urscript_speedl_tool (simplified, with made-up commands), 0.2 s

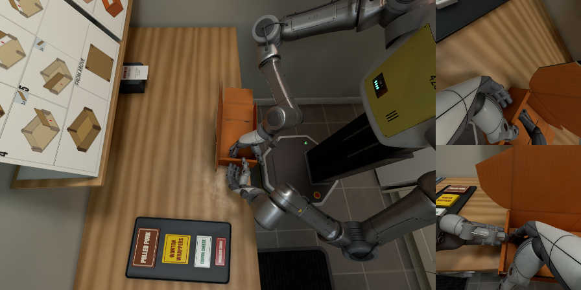R 138 769 212, 12 84 -53, -91 30 27, 104, tips 9 -8 134, 25 116 133, 7 110 135, -11 111 132. L 95 738 193, 1 22 97, 53 -83 19, 47, tips 13 -19 134, 25 -82 135, 6 -82 135, -11 -83 131. Base. Camera 814, 3 94 34, 100 -3 0

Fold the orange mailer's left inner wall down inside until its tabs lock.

right: speedl(in_tool([0.001, -0.003, 0.008, 0.00, 0.00, 0.00]), a=5)
right: rq_move(0)
right: set_thumb([0.000, 0.000, 0.000])
right: set_index([0.000, 0.000, 0.000])
right: set_middle([0.000, 0.000, 0.000])
right: set_ring([0.000, 0.000, 0.000])
left: speedl(in_tool([-0.025, -0.038, 0.011, 0.00, 0.00, 0.00]), a=5)
left: rq_move(137)
left: set_thumb([0.000, 0.000, 0.000])
left: set_index([0.000, 0.000, 0.000])
left: set_middle([0.000, 0.000, 0.000])
left: set_ring([0.000, 0.000, 0.000])
set_base([0.000, 0.000, 0.00])
